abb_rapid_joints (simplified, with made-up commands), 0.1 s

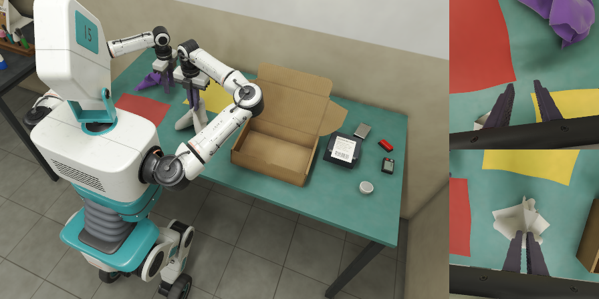R joints 112 27 -95 95 -70 93 -113, 446 -94 149, 0 0 -100, 1 -100 0, 9. L joints 95 16 -87 63 93 -96 -42, 569 101 87, 0 0 -100, 100 1 0, 39. Torso joints 259. Base. Camera -360 -579 1018, 58 25 -77, 40 -91 1
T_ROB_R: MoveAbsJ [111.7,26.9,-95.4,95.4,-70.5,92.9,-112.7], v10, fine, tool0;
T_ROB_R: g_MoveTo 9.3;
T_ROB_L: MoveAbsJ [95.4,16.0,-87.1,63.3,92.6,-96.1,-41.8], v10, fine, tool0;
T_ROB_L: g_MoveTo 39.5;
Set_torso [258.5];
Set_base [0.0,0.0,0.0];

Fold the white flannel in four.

T_ROB_R: MoveAbsJ [112.0,27.2,-95.2,95.8,-70.1,93.2,-112.5], v50, fine, tool0;
T_ROB_R: g_MoveTo 5.1;
Set_base [-0.1,0.0,0.0];
